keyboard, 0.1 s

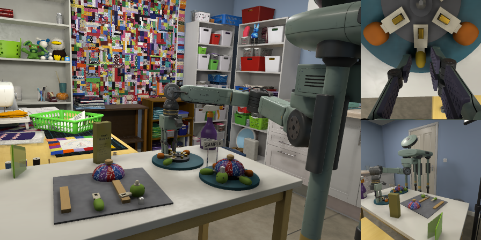R -31 335 1133, 0 100 0, -87 0 -49, 30. Base. Camera 365, 1 18 98, 100 -5 0

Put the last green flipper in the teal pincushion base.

> a2 r12 s7
